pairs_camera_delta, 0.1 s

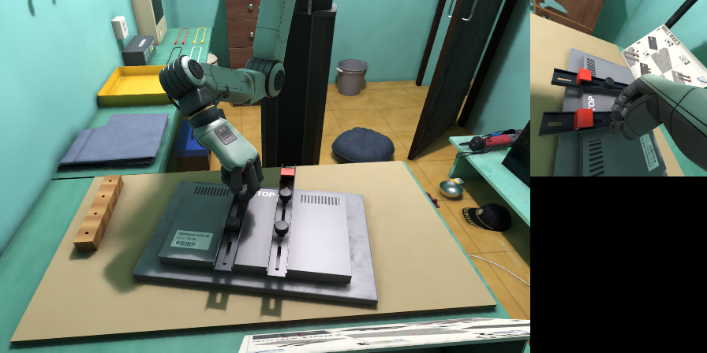R -55 25 755, 1 78 62, 76 40 -52, 18, tips 19 37 148, 31 75 149, 8 74 148, -13 48 77. Base. Camera 595, -1 -78 -62

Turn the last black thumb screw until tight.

position x=+1 y=+0 z=+0 rotation rx=+0.6 ry=+13.9 rz=+11.5 grip=-15 thumb thumb_x=+4 thumb_y=+27 thumb_z=-9 index index_x=-2 index_y=-14 index_z=-4 middle middle_x=+0 middle_y=-11 middle_z=-4 ring ring_x=+0 ring_y=+0 ring_z=-4 | base forward=+0 left=+0 turn_left=+0.0
